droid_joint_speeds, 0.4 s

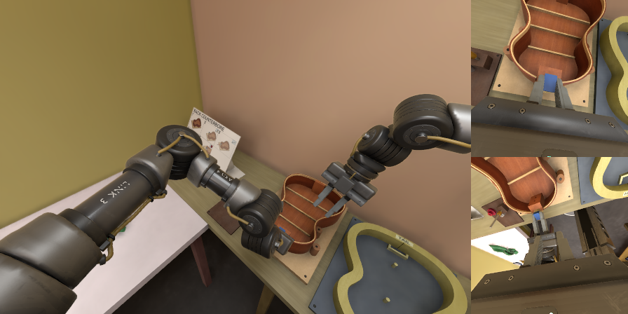R joints 106 41 -101 109 -66 30 -152, 465 -183 1122, -21 39 -90, -70 -70 -14, 28. L joints 87 -5 -114 110 -58 -49 -17, 464 -89 963, 53 -36 -77, -57 -82 -1, 21. Torso joints 832. Base. Camera 135 13 1540, 77 12 -63, 15 -99 0

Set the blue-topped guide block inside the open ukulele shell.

[0.00, 0.00, 0.00, 0.00, 0.00, 0.00, 0.00, 0.74, -0.01, 0.00, -0.01, -0.01, 0.01, -0.01, -0.02, 0.68, 0.000, 0.000, 0.000, 0.000]
